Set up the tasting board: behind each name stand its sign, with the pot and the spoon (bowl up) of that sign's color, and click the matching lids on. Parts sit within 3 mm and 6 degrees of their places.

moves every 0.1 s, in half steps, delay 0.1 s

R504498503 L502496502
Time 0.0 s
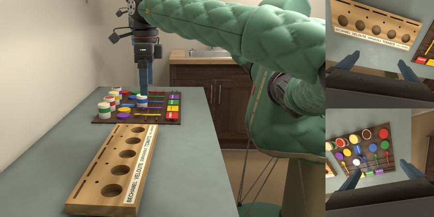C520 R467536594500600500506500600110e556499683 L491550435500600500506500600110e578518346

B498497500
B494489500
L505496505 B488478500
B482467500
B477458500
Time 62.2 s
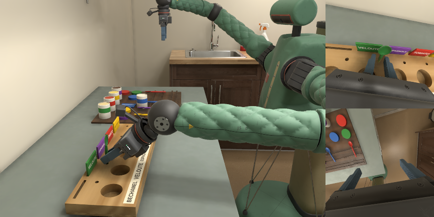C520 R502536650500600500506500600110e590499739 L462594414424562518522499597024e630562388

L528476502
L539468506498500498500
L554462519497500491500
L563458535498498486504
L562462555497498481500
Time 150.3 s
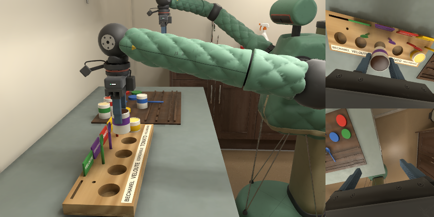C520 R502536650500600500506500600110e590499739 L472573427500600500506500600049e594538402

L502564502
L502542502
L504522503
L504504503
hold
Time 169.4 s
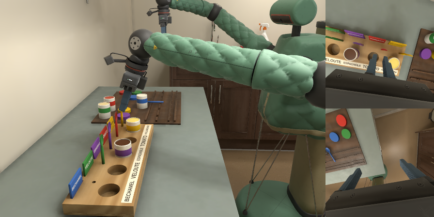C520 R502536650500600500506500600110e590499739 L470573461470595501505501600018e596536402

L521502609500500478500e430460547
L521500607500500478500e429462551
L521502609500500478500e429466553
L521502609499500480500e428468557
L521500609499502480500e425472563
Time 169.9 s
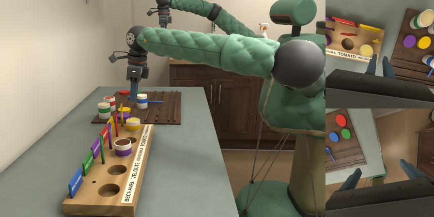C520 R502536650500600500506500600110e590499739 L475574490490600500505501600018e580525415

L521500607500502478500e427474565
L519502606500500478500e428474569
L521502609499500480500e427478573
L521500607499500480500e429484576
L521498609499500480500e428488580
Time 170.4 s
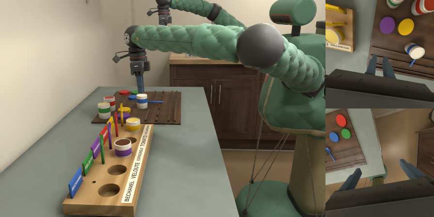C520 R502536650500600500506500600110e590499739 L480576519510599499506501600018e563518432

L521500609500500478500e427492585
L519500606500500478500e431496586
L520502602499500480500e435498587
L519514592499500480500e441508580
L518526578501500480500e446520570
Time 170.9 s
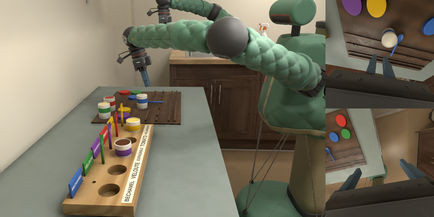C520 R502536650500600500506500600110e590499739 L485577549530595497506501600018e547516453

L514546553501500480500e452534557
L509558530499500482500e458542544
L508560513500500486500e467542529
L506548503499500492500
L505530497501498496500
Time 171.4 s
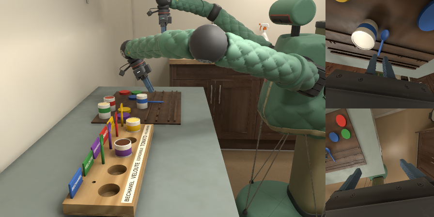C520 R502536650500600500506500600110e590499739 L487590560545589497506500600018e539522461

L503512496
L501502496500500500500
hold
hold
L502498498
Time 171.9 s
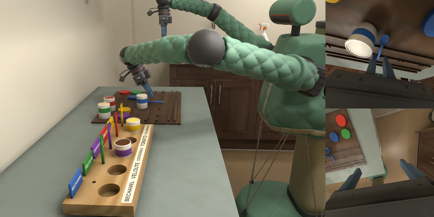C520 R502536650500600500506500600110e590499739 L488594560547588497506500600018e538524461

hold
hold
L503498496
L503500494
hold
hold
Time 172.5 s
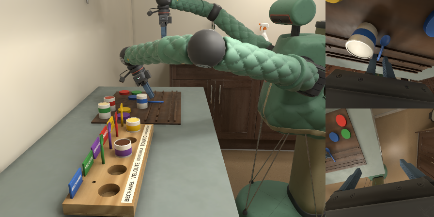C520 R502536650500600500506500600110e590499739 L488595559547588497506500600018e538525461

L502498498
L507506497
L512516498
L514522498
L514524498500502500500
L514520498
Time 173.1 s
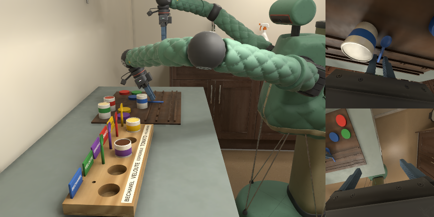C520 R502536650500600500506500600110e590499739 L490599559547588497506500600018e538527460

L511512498
L507506497
L504502499
hold
L502498498500500500482
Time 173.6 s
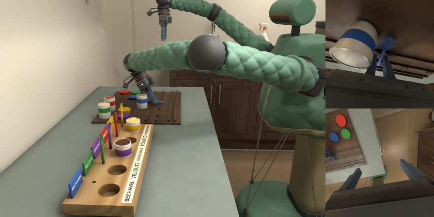C520 R502536650500600500506500600110e590499739 L491602559547588497506500600018e538528459

hold
hold
hold
L502496498
L502492498e494500511
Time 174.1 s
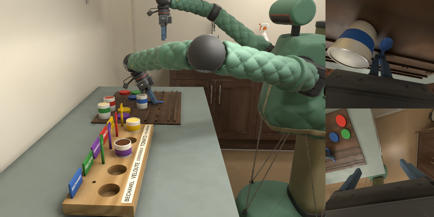C520 R502536650500600500506500600110e590499739 L492602559547588497506501600007e538528459

L504484499502500502500e496496510
L506464499501500504500e501488504
L508446499501500508500e509480497
L512422498502502514500e515468492
L515410496503502519500e525462484
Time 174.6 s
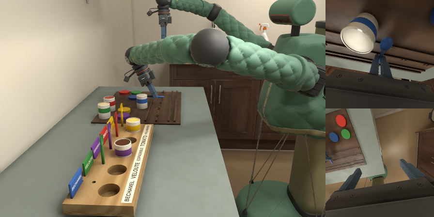C520 R502536650500600500506500600110e590499739 L493593559542591497507500600007e541524458

L514406490503502521500e530458480
L512416478502502523500e535464471
L505436458504502523500e539478460
L496456437504500523500
L488480413502500523500
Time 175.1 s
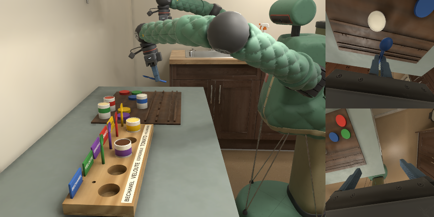C520 R502536650500600500506500600110e590499739 L495572550521598500508498600007e554512445

L482496398502502525500e550520427
L481502394502502523500e552526427
L481502394502502523500e554532430
L481504394502502525500e558536430
L482502396502502525500e557538436
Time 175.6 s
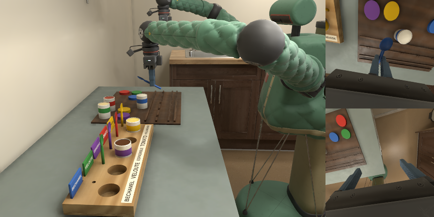C520 R502536650500600500506500600110e590499739 L489572524501600502511498599007e568517427

L482500396502502523500e559540439
L480500396502500523500e560542443
L478500395502500525500e559546447
L480502396502502525500e561544451
L482500398502502523500
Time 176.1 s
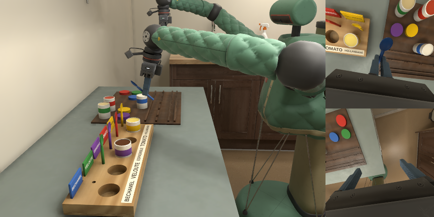C520 R502536650500600500506500600110e590499739 L483573495478597505512497599007e587529409

L482500398502502523500
L482500398502502525500
L482500398502500525500e560540467
L480496396502500525500
L480496396502502525500
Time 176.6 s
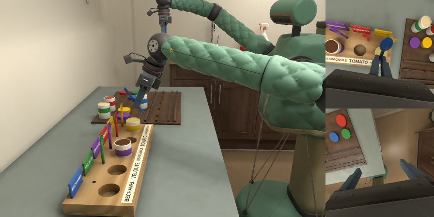C520 R502536650500600500506500600110e590499739 L477574463455589509515498599007e610544395

L482498396502502525500
L482498398502502523500
L480496396504500525500
L482498396504500525500
L482496396502502525500
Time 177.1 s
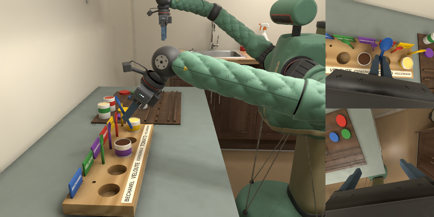C520 R502536650500600500506500600110e590499739 L472575434437576513517498599007e625557389

L482496398502502525500
L482498398502500525500
L480502399502500525500
L475512405502502525500
L471524416502502523500
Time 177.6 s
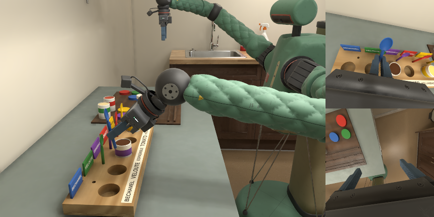C520 R502536650500600500506500600110e590499739 L466576408423562515519499598007e633562388

L467534428502500523500
L469538442503500519500
L477534464502500514500
L485526477500500510500
L493512491
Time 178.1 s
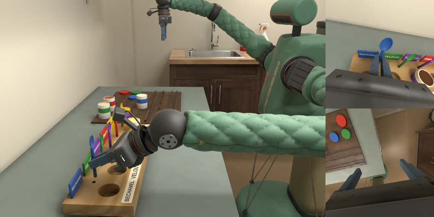C520 R502536650500600500506500600110e590499739 L458587391413547517520500598007e632563388

L500504500
hold
hold
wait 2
L501494504
L501494506
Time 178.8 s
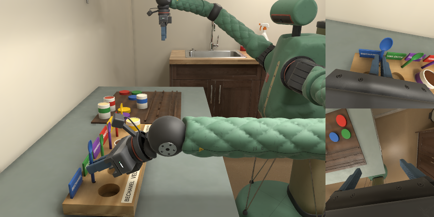C520 R502536650500600500506500600110e590499739 L457588391413547517520500598007e632563388

L501494508
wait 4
L504494503
hold
hold
hold
L502498502
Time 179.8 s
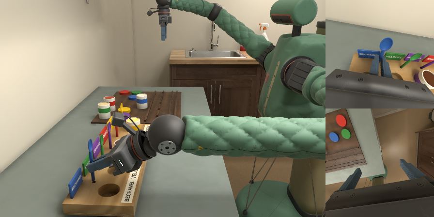C520 R502536650500600500506500600110e590499739 L457587392413547517520500598007e632563388

L502502502
L502504502
L504504503
L504504503
L504502503
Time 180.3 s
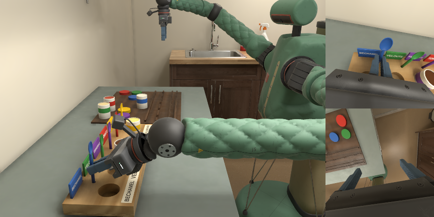C520 R502536650500600500506500600110e590499739 L457589392413547517520500598007e632563388

L502500502
hold
hold
hold
L504504503
L504512503
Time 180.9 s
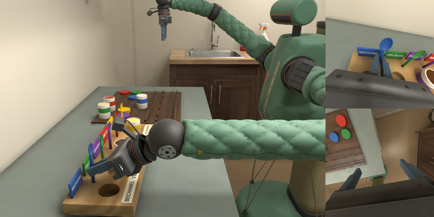C520 R502536650500600500506500600110e590499739 L457590392413547517520500598007e632563388

L502516502
L502512502
L502508502
L504502503500500500517
hold
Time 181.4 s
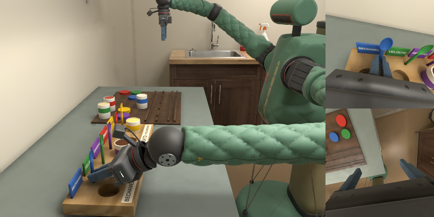C520 R502536650500600500506500600110e590499739 L457595392413547517520500598007e632564388

L502496502
hold
L504496503
L508492501
L516488501
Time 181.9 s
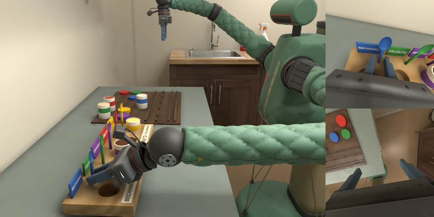C520 R502536650500600500506500600110e590499739 L458595392413547517520500598024e632564388

L530480503
L543474507500498498500
L558466519499498492500
L565460535498500488540
L560462556498500486540
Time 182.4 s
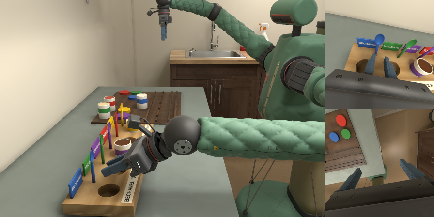C520 R502536650500600500506500600110e590499739 L470588396416552516519500598024e643567387

L548468577499498482540
L530476592497498479532
L514484602497498479500
L503488608497498479500
L497488607497498479500
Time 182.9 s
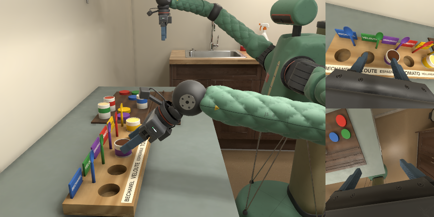C520 R502536650500600500506500600110e590499739 L477583420426566513516499599066e640565387

L497488609497498479500
L499490609497498479500
L498490611497498479500e420466517
L496490611497498479500e414458520
L497486609497498481500
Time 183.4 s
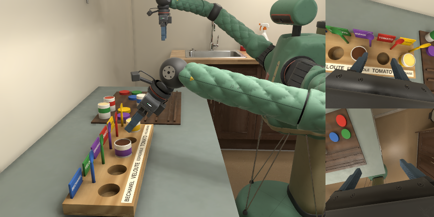C520 R502536650500600500506500600110e590499739 L475581450440579509513499599066e621557390

L499490607497498479500
L498488611499498480500
L497490607499498482500e409458538
L499490605497500481500e408454544
L499486607497498479500e405456549
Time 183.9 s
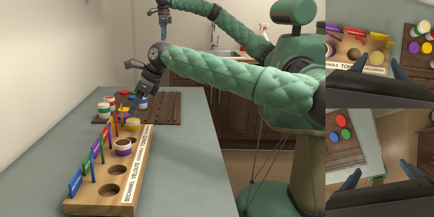C520 R502536650500600500506500600110e590499739 L474580476454588507511498599066e603549397

L498488611497498479500e402456557
L499488609497498479500e403462561
L501490609497498479500e404462568
L501492608497498479500e407462572
L503498606499498482500e413470573
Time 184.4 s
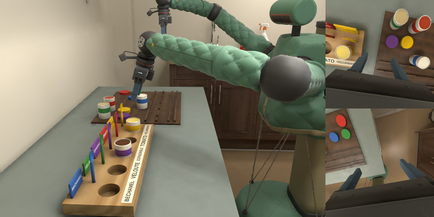C520 R502536650500600500506500600110e590499739 L473578508474597503509499600066e575535415

L505504608499498482500e415476577
L507512605497498481500e416482582
L509516607497498481500e418488584
L508520601499498482500e424492583
L510520591499498484500
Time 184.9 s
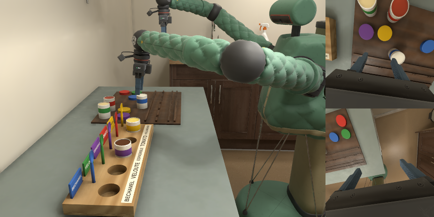C520 R502536650500600500506500600110e590499739 L475582537492600501507500600066e555529435

L509518570498498486500
L508516550500498490500
L504510525501500496500
L503504509
L502500500
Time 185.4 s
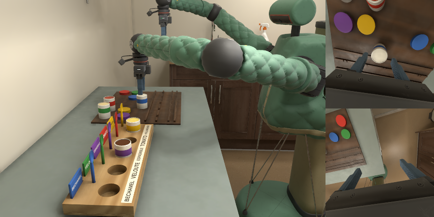C520 R502536650500600500506500600110e590499739 L476586549500600500506500600066e547530444

hold
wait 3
L502498498
L503498496
L503498496
L503498496
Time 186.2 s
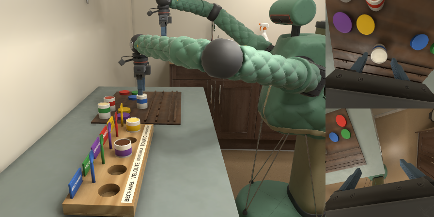C520 R502536650500600500506500600110e590499739 L476586549499600500506500600066e548530444

L502498498
hold
L502500498
L503512496
L503522496e491512507
